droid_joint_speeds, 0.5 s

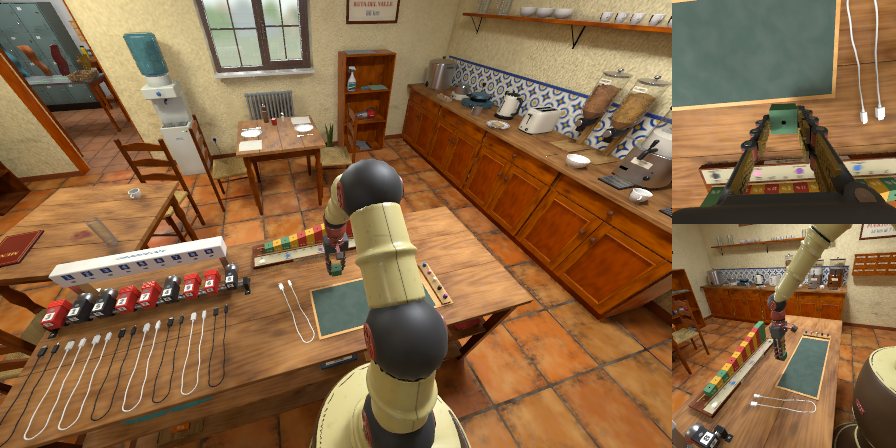R joints 26 18 32 93 0 38 0, 528 -239 122, -1 0 -100, 42 91 -1, 39. Torso joints 250. Base. Camera 42 137 947, 58 -45 -68, -61 -79 0

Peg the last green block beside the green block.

[-0.37, 0.34, -0.25, -0.52, -0.01, 0.42, -0.78, 0.77, 0.000, 0.000, 0.000, 0.000]
